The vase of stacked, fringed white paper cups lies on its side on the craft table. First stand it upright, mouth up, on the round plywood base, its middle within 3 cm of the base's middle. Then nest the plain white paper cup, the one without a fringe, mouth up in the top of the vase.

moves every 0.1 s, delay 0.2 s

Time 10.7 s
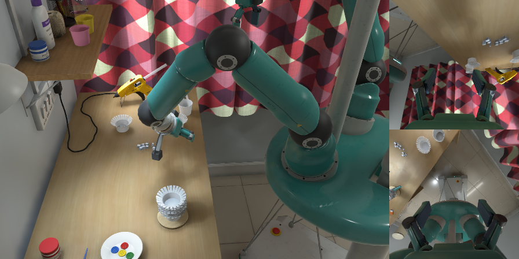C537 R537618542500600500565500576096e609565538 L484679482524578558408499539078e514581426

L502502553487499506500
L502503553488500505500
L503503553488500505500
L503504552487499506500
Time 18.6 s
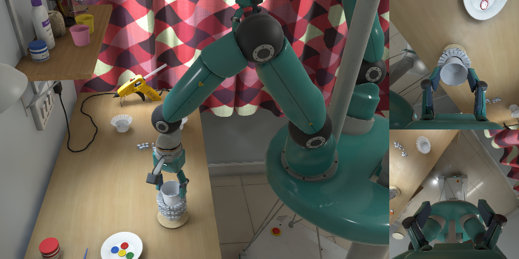C537 R537618542500600500565500576096e609565538 L481686426500600500408500539058e527573418

L500501500500500500520
hold
hold
hold
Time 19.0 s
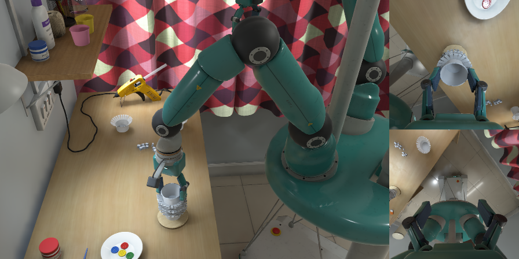C537 R537618542500600500565500576096e609565538 L481687426500600500408500539061e526574418

hold
hold
hold
hold
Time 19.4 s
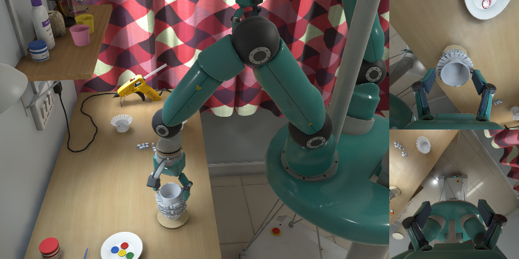C537 R537618542500600500565500576096e609565538 L481687426500600500408500539078e526574418

hold
hold
hold
hold
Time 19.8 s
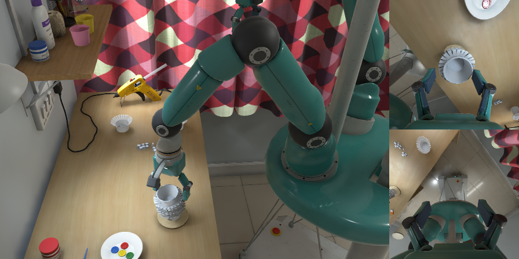C537 R537618542500600500565500576096e609565538 L481687426500600500408500539078e526574418

L500487500
L500474500
L501465500
L501462500
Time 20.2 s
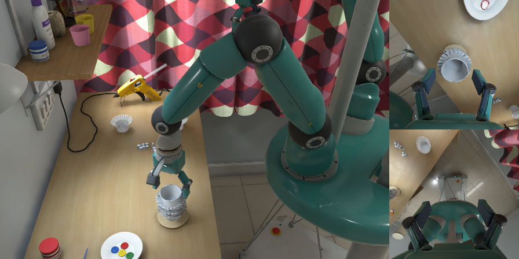C537 R537618542500600500565500576096e609565538 L481683426500600500408500539078e528573418

L500465500
L500472499
L500483499
L500494500
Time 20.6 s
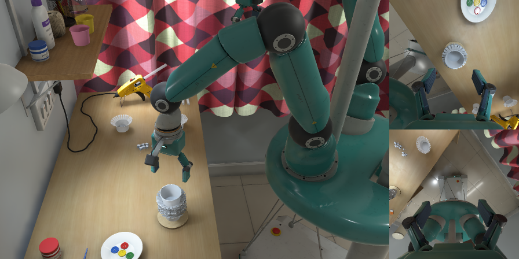C537 R538618542500600500565500576096e609565538 L481668426500600500408500539078e537567418

hold
hold
hold
hold
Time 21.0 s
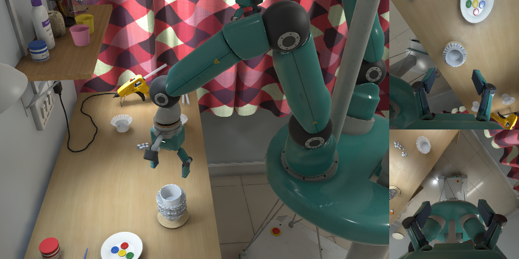C537 R537618542500600500565500576096e609565538 L481666426500600500408500539078e539567418

hold
hold
hold
hold
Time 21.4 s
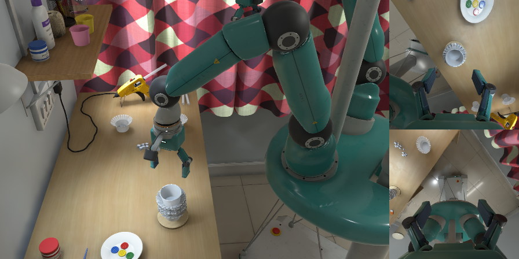C537 R537618542500600500565500576096e609565538 L481666426500600500408500539078e539567418

hold
hold
hold
hold
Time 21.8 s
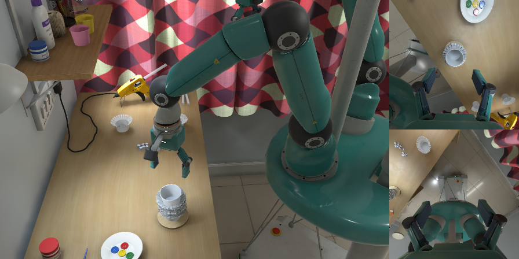C537 R537618542500600500565500576096e609565538 L481666426500600500408500539078e539567418

done
